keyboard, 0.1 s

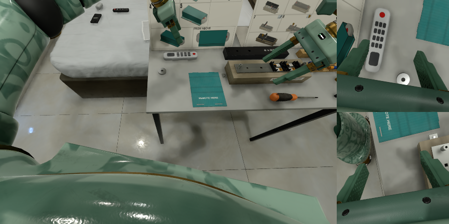R 324 293 285, -53 85 -1, -2 0 100, 81. L 39 312 485, 46 89 1, 4 -1 -100, 70. Base. Camera 454, 0 91 42, 100 0 0

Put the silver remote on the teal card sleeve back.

L> d2 f12 w5
